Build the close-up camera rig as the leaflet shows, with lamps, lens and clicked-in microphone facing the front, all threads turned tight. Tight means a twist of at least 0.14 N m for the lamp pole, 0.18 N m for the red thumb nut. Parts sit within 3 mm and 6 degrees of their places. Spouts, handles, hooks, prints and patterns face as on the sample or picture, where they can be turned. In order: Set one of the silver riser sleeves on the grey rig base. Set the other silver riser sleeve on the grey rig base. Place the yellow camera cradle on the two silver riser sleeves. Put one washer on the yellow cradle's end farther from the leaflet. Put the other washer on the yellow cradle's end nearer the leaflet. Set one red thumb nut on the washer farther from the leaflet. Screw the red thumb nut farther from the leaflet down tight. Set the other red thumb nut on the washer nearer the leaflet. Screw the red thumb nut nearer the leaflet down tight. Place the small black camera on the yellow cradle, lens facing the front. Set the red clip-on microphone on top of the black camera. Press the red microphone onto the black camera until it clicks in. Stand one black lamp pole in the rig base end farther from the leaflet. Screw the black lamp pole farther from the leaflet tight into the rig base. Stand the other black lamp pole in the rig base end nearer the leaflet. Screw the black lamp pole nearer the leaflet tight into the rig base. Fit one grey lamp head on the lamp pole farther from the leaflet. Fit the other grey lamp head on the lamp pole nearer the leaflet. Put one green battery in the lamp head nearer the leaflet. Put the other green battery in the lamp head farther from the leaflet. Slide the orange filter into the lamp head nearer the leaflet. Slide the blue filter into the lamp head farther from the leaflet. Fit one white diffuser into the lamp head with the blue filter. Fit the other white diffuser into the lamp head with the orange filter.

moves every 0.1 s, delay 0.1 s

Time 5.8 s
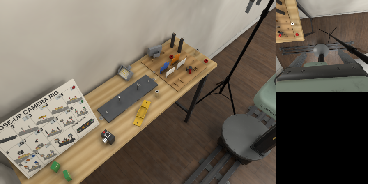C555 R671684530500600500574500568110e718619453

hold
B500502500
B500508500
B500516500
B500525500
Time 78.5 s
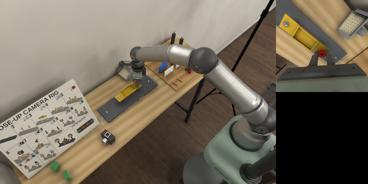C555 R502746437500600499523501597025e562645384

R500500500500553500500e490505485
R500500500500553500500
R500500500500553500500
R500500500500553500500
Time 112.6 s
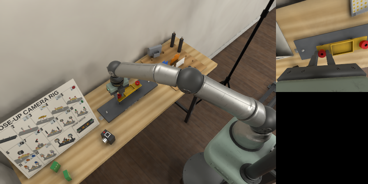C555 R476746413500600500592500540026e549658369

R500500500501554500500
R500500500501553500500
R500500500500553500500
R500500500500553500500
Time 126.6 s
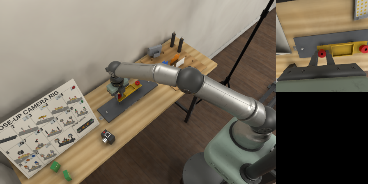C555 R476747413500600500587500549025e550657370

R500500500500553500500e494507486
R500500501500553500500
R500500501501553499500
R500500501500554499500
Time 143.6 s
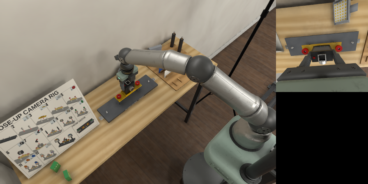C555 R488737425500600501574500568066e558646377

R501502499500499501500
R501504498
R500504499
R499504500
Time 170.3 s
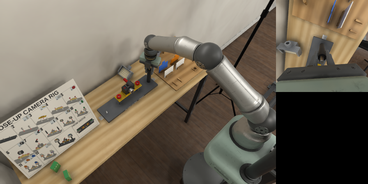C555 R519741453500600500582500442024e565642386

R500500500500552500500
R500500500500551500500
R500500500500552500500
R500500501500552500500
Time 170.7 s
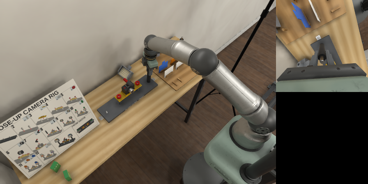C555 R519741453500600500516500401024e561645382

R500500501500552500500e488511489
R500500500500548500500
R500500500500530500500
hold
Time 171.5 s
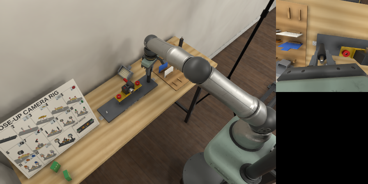C555 R519741453500600500443500418032e557649378

hold
hold
R500500499500487500500
R500500500500465500500
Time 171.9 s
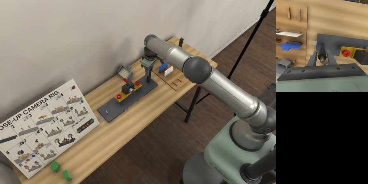C555 R519741453500600500449500414033e557648378

R501500500500449500500
R500500500500444500500
R500500500500444500500
R500500500500445500500
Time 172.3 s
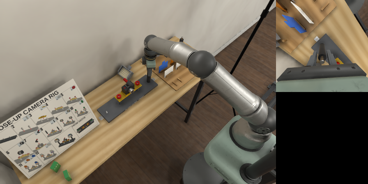C555 R519741453500600500528500404033e562644383

R500500500500445500500
R500500500499444500500
R500500500500444500500e509495510
R500499500500445500500
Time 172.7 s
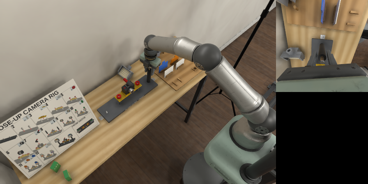C555 R519741453500600500591500458033e567641388

R500500499500445500500
R500500501500444500500
R500500500500444500500
R500500499499445500500
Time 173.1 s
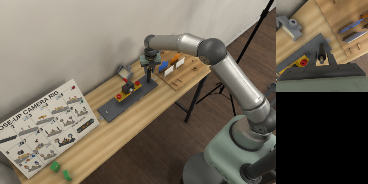C555 R519741453500600500591500541033e572639393

R500500500499445500500
R500500501500444500500
R500500500500444500500
R500500499500444500500
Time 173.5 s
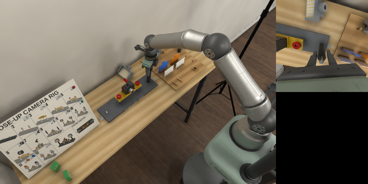C555 R519741453500600500528500596033e577638399

R500499500500445500500
R500500500500445500500
R500500500500444500500e508500510
R500500500500445500500
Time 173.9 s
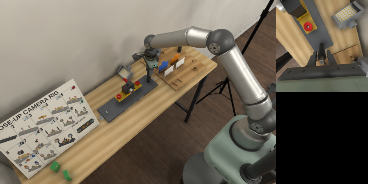C555 R519741453500600500446500584033e581638404

R500500500500445500500
R500501500499444500500
R500500500499444500500
R500500500500445500500
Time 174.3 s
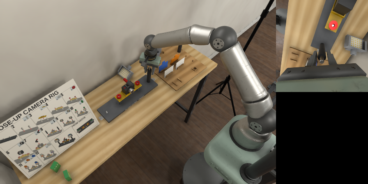C555 R519741453501600500401501514033e586639410

R500500500500445501500
R500500500500444500500
R500500500500457500478
R500500500500480500500
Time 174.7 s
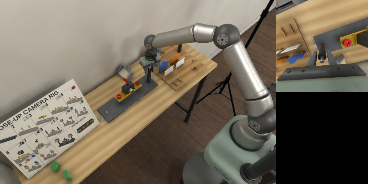C555 R519741453500600500420500441024e590641415

hold
hold
hold
hold
R500501500500524500500
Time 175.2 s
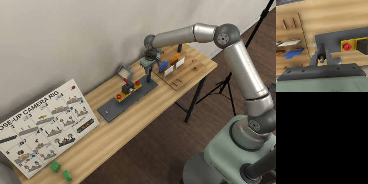C555 R519741453500600500422500437024e590641416

R500501500500548500500
R500501500500555500500
R500501500500555500500
R500501500500556500500
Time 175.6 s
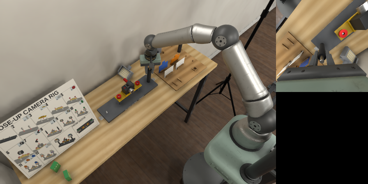C555 R519741453500600500401500511024e586639411

R500501500500556500500
R500501500500556500500
R500501500500556500500e487498484
R500501500500555500500
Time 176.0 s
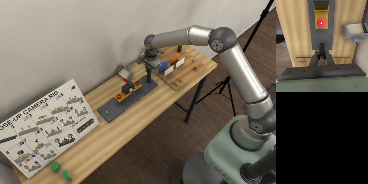C555 R519741453500600500444500583024e581638405

R500501500500555499500
R500501500500556499500
R500501500500556499500
R500501501500555499500
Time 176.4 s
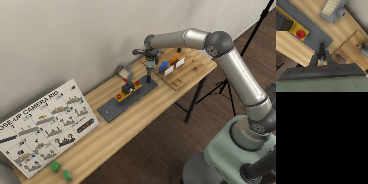C555 R519741453500600500525500597024e577638399

R500501501500555499500
R500501501500556499500
R500501501500556499500
R500501501500556499500
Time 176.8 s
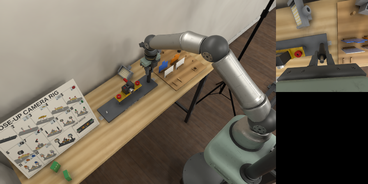C555 R519741453500600500590500544024e572639394

R500501501500556499500
R500501501500555499500
R500501501500555499500
R500501501500556499500
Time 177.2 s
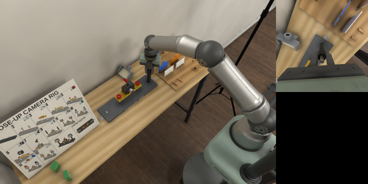C555 R519741453500600500592500462024e567641388

R501501501500556499500e486509486
R501501501500556499500
R501501501500556499500
R501501501500555499500
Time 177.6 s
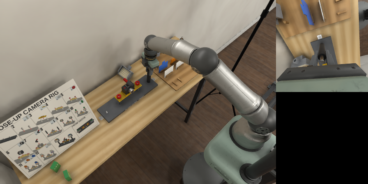C555 R519741453500600500531500405024e562644383

R501501501500555499500
R501501501500556499500
R501501500500552499500
R501501500500532499500
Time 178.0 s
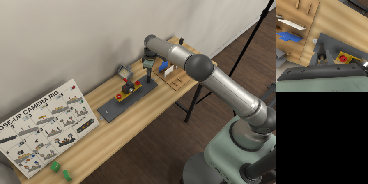C555 R519741453500600500451500413024e557648378

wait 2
R501501500500500499500
hold
R501501500500500499510
R501501500500500499509
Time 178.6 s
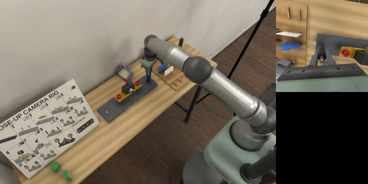C555 R519741453500600500443500418024e557648378

hold
hold
R499499500500496500500
R500499500500476500500
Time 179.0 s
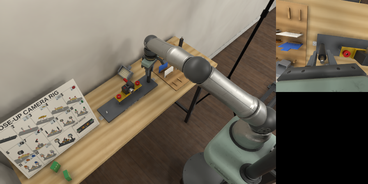C555 R519741453501600500443500418033e557649378

R500500500500455500500
R500500500499446500500e508492509
R500500500499445500500
R500500500500444500500
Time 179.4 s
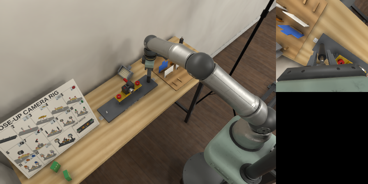C555 R519741453501600500507500400033e560645382

R500500500500444500500
R499500500500444500500
R500500500499445500500
R501500500499445500500
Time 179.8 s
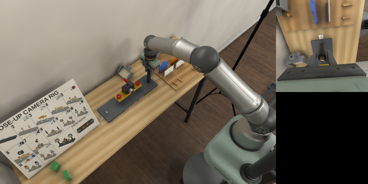C555 R519741453501600500580500440033e566642387

R500499500500444501500
R500500500500444500500
R500500500500445500500
R500500500499445500500
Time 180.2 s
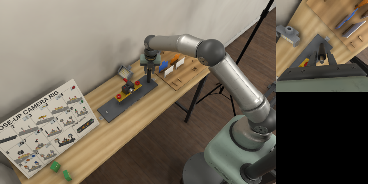C555 R519741453500600500598500521033e571639393

R500500500500444500500e509499510
R500500500500444500500
R500500500500445500500
R500500501500445500500
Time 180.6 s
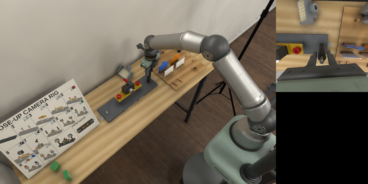C555 R519741453500600500548500588033e576638398

R500500500500444500500
R500500499500444500500
R500500500500445500500
R500500500499445500500
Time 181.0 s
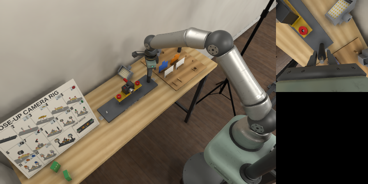C555 R519741453500600500465500594033e581638404

R500500500499444500500
R500500500500444500500
R500500500500445500500
R500500500500445500500
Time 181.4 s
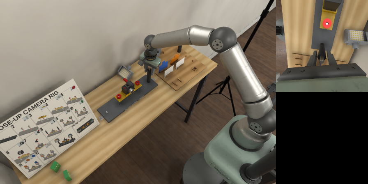C555 R519741453500600500406500535033e586639410

R500500501500444500500
R500501500500444500500e509503511
R500500500500449500478
R500500500499468500500
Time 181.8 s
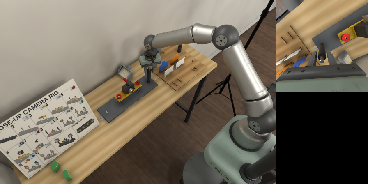C555 R519741453501600500412501453033e590641415

hold
hold
hold
R500501500500500500500
hold
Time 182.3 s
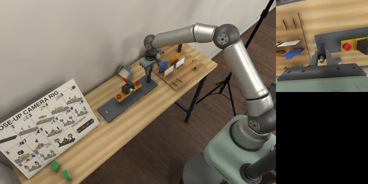C555 R519741453501600500422500437024e590641416

hold
R500501500500524500500
R500501500500548500500
R500501500500556500500
R500501500501555500500
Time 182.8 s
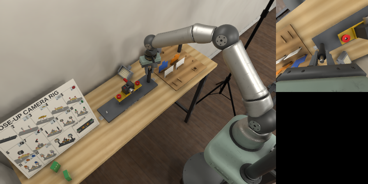C555 R519741453500600500401500490024e587640412

R500501500501555500500
R500501500500556500500
R500501500500556499500
R500501500500556499500
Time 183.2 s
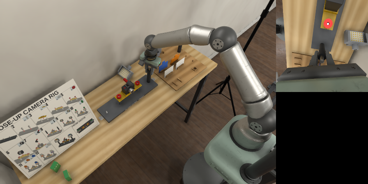C555 R519741453500600500427500568024e583638407

R500501500500555499500
R500501500500555499500
R500501500500556499500e486501484
R500501500500556499500
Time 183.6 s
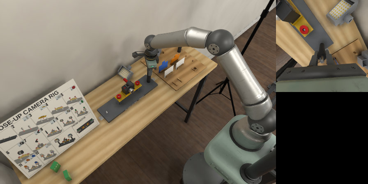C555 R519741453500600500504500600024e578638400

R500501500500556499500
R500501501500556499500
R500501501500555499500
R500501501500556500500
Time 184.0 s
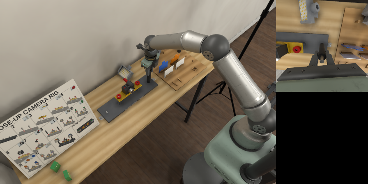C555 R519741453500600500578500563024e573639395

R500501501500556500500
R500501501500555499500
R500501501500555500500
R500501501500556500500
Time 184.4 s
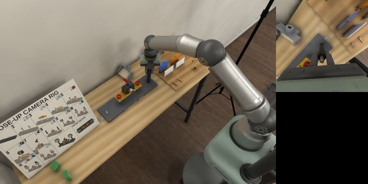C555 R519741453500600500598500482024e568640390

R500501501500556500500
R500501501500556500500e486508486
R501501501500556499500
R501501501500556499500
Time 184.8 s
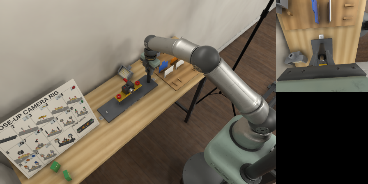C555 R519741453500600500551500414024e562643384

R501501501500556499500
R501501501500555499500
R501501501500555499500
R501501500500552499500
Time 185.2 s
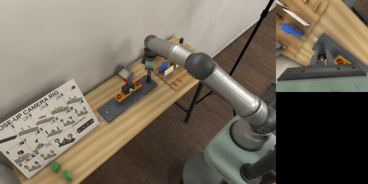C555 R519741453500600500468500405024e558647379

R501501500500532499500
R501501500500511499500
hold
hold
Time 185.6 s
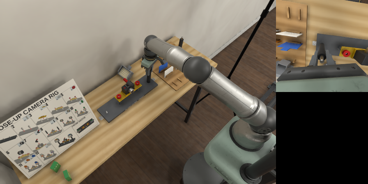C555 R519741453500600500442500418024e557649378

R501501500500500499510
R501501500500500499509
hold
hold
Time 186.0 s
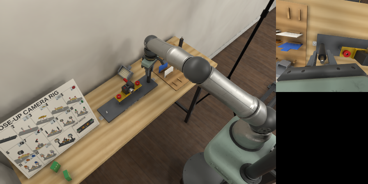C555 R519742453500600500442500418033e556649378

R499499500500496500500
R500500500500476500500
R500500500500455500500
R500499500499446500500e509492509
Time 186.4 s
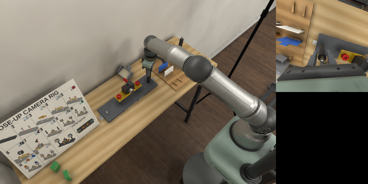C555 R519742453500600500475500403033e558647380

R500499500499444500500
R500500500500444500500
R500500500500444501500
R500500500500444500500
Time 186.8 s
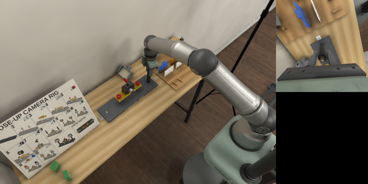C555 R519742453500600500557500418033e563643384

R500500500500445500500
R500500500499445500500
R500500500499445500500
R500500500500444500500
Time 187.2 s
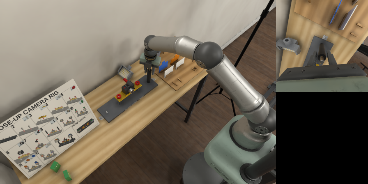C555 R519742453500600500599500489033e568640390

R500500500500444500500
R500500500500445500500
R500500500500445500500e509498510
R500500500500444500500
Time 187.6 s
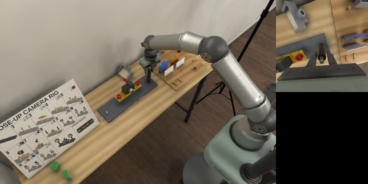C555 R519742453500600500574500568033e573639395

R500500500500444500500
R500500500499445500500
R500500500499445500500
R500500500500444500500
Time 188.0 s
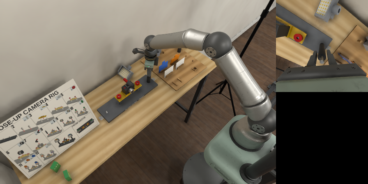C555 R519742453500600500497500600033e578638401

R500500500500444500500
R500500500500445500500
R500500501500445500500
R500500500500444500500
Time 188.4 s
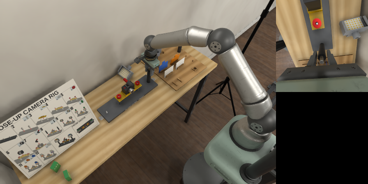C555 R519742453501600500422500563033e583639407

R500500500500444500500
R500500500499444500500e509503511
R500500500499445500500
R500500500500445500500
